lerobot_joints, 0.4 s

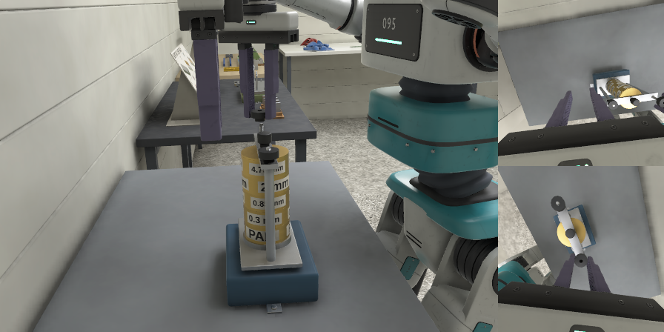R joints 110 4 -89 82 -71 95 -151, 416 48 287, 0 0 -100, 77 -64 0, 30. L joints 109 38 -87 72 100 -108 -155, 534 269 327, 0 0 -100, -18 -98 0, 44. Torso joints 361. Base. Camera 612 837 473, -20 -92 -34, -97 23 -4
{"right_j1.pos": 109.8, "right_j2.pos": 4.0, "right_j3.pos": -88.6, "right_j4.pos": 82.3, "right_j5.pos": -70.9, "right_j6.pos": 95.0, "right_j7.pos": -150.7, "right_grip.pos": 23, "left_j1.pos": 108.6, "left_j2.pos": 38.4, "left_j3.pos": -87.0, "left_j4.pos": 71.8, "left_j5.pos": 99.9, "left_j6.pos": -108.2, "left_j7.pos": -155.0, "left_grip.pos": 34, "t1.pos": 361.4, "forward.pos": 0.0, "left.pos": 0.0, "turn_left.pos": 0.0}

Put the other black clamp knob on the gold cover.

{"right_j1.pos": 108.3, "right_j2.pos": 4.9, "right_j3.pos": -89.5, "right_j4.pos": 84.9, "right_j5.pos": -71.9, "right_j6.pos": 93.6, "right_j7.pos": -149.6, "right_grip.pos": 16, "left_j1.pos": 108.6, "left_j2.pos": 38.4, "left_j3.pos": -87.1, "left_j4.pos": 71.8, "left_j5.pos": 99.9, "left_j6.pos": -108.2, "left_j7.pos": -155.0, "left_grip.pos": 34, "t1.pos": 361.4, "forward.pos": -0.1, "left.pos": 0.0, "turn_left.pos": 0.0}
